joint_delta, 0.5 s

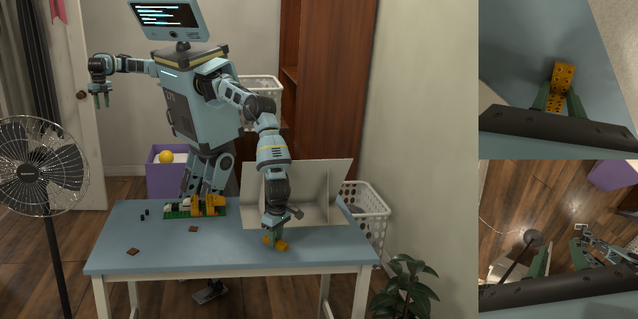R joints 97 72 -76 127 94 -98 -50, 350 -330 313, 0 0 -100, -97 -25 0, 41. L joints 83 89 -144 55 154 -38 36, 99 783 17, 0 0 -100, 97 24 0, 31. Torso joints 499. Base. Camera 889 1720 828, -52 -77 -38, -83 56 0

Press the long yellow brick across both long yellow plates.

R497500503500500499500500 L523574626573266458587469 B500500500
